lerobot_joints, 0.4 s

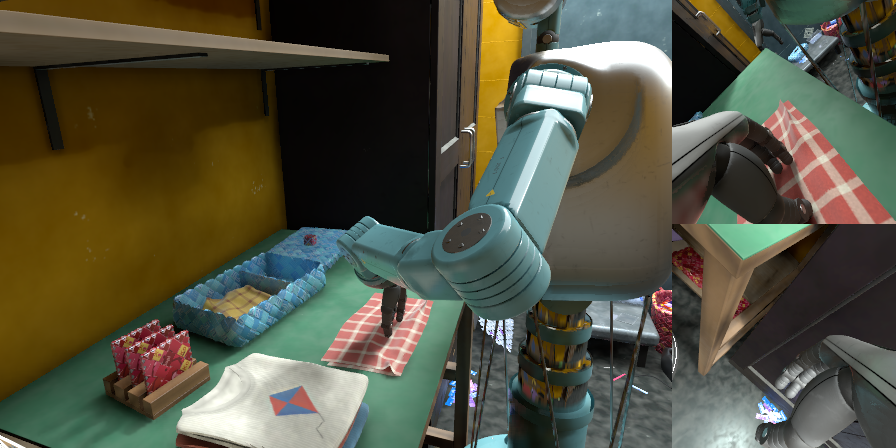R joints 0 93 -74 126 -14 -34 102, 141 -401 733, -34 0 -94, 94 0 -34, 42, tips 15 18 124, 21 75 126, 4 75 125. L joints 18 65 -42 122 84 -55 -55, 300 219 815, 0 0 -100, 0 100 0, 42, tips 15 -18 125, 21 -75 125, 4 -75 125. Torso joints 310. Base. Camera 83 973 1258, 38 -88 -30, -92 -38 -5
{"right_j1.pos": 0.3, "right_j2.pos": 93.3, "right_j3.pos": -73.8, "right_j4.pos": 126.2, "right_j5.pos": -13.7, "right_j6.pos": -34.1, "right_j7.pos": 102.3, "right_grip.pos": 44, "right_thumb_x.pos": 15.1, "right_thumb_y.pos": 18.3, "right_thumb_z.pos": 124.5, "right_index_x.pos": 21.0, "right_index_y.pos": 75.1, "right_index_z.pos": 125.7, "right_middle_x.pos": 3.9, "right_middle_y.pos": 75.1, "right_middle_z.pos": 125.4, "left_j1.pos": 18.4, "left_j2.pos": 65.4, "left_j3.pos": -42.2, "left_j4.pos": 122.1, "left_j5.pos": 83.7, "left_j6.pos": -55.4, "left_j7.pos": -54.9, "left_grip.pos": 44, "left_thumb_x.pos": 15.2, "left_thumb_y.pos": -18.0, "left_thumb_z.pos": 124.5, "left_index_x.pos": 20.9, "left_index_y.pos": -75.3, "left_index_z.pos": 125.4, "left_middle_x.pos": 3.8, "left_middle_y.pos": -75.4, "left_middle_z.pos": 125.1, "t1.pos": 310.0, "forward.pos": 0.0, "left.pos": 0.0, "turn_left.pos": 0.0}

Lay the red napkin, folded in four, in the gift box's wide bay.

{"right_j1.pos": 0.3, "right_j2.pos": 93.3, "right_j3.pos": -73.8, "right_j4.pos": 126.4, "right_j5.pos": -13.6, "right_j6.pos": -34.2, "right_j7.pos": 102.1, "right_grip.pos": 44, "right_thumb_x.pos": 15.1, "right_thumb_y.pos": 18.3, "right_thumb_z.pos": 124.7, "right_index_x.pos": 20.9, "right_index_y.pos": 75.0, "right_index_z.pos": 126.1, "right_middle_x.pos": 3.8, "right_middle_y.pos": 74.9, "right_middle_z.pos": 125.0, "left_j1.pos": 18.3, "left_j2.pos": 65.2, "left_j3.pos": -42.3, "left_j4.pos": 121.6, "left_j5.pos": 83.6, "left_j6.pos": -55.3, "left_j7.pos": -55.4, "left_grip.pos": 29, "left_thumb_x.pos": 15.0, "left_thumb_y.pos": -25.1, "left_thumb_z.pos": 124.6, "left_index_x.pos": 20.9, "left_index_y.pos": -67.4, "left_index_z.pos": 125.5, "left_middle_x.pos": 3.8, "left_middle_y.pos": -66.7, "left_middle_z.pos": 125.1, "t1.pos": 309.8, "forward.pos": -0.1, "left.pos": 0.0, "turn_left.pos": 0.0}
